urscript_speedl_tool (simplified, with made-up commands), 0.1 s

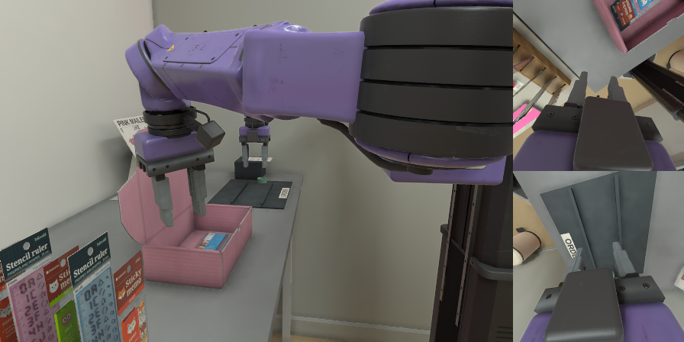R -6 242 1127, 0 100 -1, -98 1 21, 52. L -110 176 491, 3 99 14, 83 -10 54, 40. Base. Camera 358, 0 23 97, 100 1 0

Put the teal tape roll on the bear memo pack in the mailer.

right: speedl(in_tool([-0.244, -0.001, -0.007, 0.00, 0.00, 0.00]), a=5)
right: rq_move(114)
left: speedl(in_tool([0.000, 0.000, 0.000, 0.00, 0.00, 0.00]), a=5)
left: rq_move(145)
set_base([0.000, 0.000, 0.00])
